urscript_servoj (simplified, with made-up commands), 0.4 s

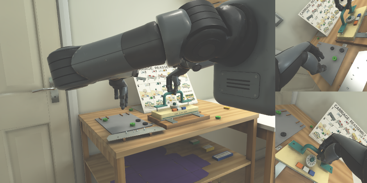R joints 68 62 -77 110 46 -62 74, 637 -137 143, 1 0 -100, 100 3 1, 8, tips 17 36 123, 25 61 125, 6 61 124, -13 42 57. L joints 48 65 -55 110 60 -52 27, 617 164 123, 1 0 -100, -85 52 -1, 23, tips 17 -27 124, 25 -66 125, 6 -66 124, -13 -40 67. Torso joints 677. Base. Camera -252 546 356, 87 -46 -18, -47 -88 -4
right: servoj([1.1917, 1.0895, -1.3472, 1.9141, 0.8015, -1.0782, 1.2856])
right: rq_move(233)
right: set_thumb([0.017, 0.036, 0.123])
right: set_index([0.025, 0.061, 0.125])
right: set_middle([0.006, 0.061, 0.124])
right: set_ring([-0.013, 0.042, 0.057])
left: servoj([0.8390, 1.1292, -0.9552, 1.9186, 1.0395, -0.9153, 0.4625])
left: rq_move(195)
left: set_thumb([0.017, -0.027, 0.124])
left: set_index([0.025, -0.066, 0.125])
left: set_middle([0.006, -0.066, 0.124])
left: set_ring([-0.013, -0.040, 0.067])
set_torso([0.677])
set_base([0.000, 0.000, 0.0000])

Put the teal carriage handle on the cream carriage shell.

right: servoj([1.1662, 1.0994, -1.3520, 1.9398, 0.7250, -1.0685, 1.3355])
right: rq_move(255)
right: set_thumb([0.021, 0.065, 0.110])
right: set_index([0.024, 0.045, 0.119])
right: set_middle([0.006, 0.046, 0.118])
left: rq_move(193)
left: set_index([0.026, -0.066, 0.125])
left: set_middle([0.006, -0.065, 0.124])
left: set_ring([-0.013, -0.040, 0.066])
set_base([0.000, 0.000, -0.0003])
